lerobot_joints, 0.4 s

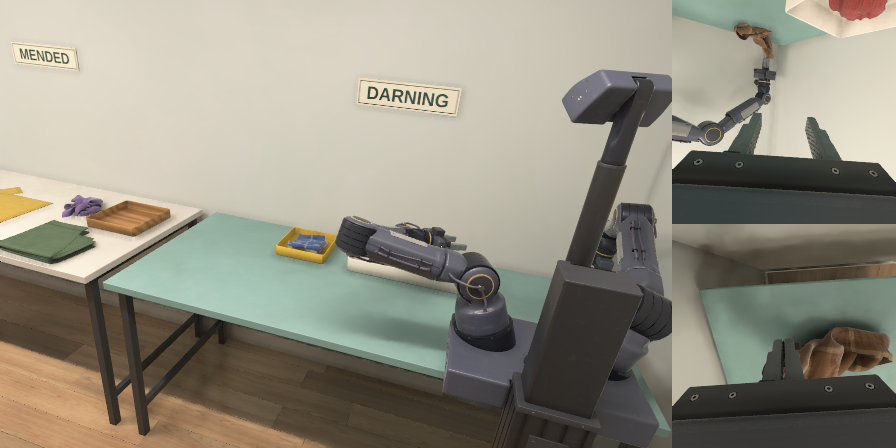R joints -4 66 -30 50 9 62 76, 654 -287 86, 4 0 -100, -100 -3 -4, 2. L joints 105 56 82 124 -165 -36 -110, 395 246 254, 57 -80 -17, 82 58 0, 55. Torso joints 559. Base. Camera -1005 311 861, 89 24 -40, 29 -95 8
{"right_j1.pos": -3.9, "right_j2.pos": 66.1, "right_j3.pos": -30.5, "right_j4.pos": 50.1, "right_j5.pos": 9.2, "right_j6.pos": 61.8, "right_j7.pos": 75.9, "right_grip.pos": 2, "left_j1.pos": 105.2, "left_j2.pos": 55.9, "left_j3.pos": 81.8, "left_j4.pos": 124.4, "left_j5.pos": -164.9, "left_j6.pos": -35.9, "left_j7.pos": -109.5, "left_grip.pos": 50, "t1.pos": 558.7, "forward.pos": 0.0, "left.pos": 0.0, "turn_left.pos": 0.0}

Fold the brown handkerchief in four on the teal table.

{"right_j1.pos": -11.9, "right_j2.pos": 54.6, "right_j3.pos": -32.1, "right_j4.pos": 63.7, "right_j5.pos": 7.8, "right_j6.pos": 58.1, "right_j7.pos": 77.6, "right_grip.pos": 3, "left_j1.pos": 105.2, "left_j2.pos": 55.9, "left_j3.pos": 81.8, "left_j4.pos": 124.4, "left_j5.pos": -164.9, "left_j6.pos": -35.8, "left_j7.pos": -109.5, "left_grip.pos": 50, "t1.pos": 558.8, "forward.pos": -0.2, "left.pos": 0.0, "turn_left.pos": 0.0}
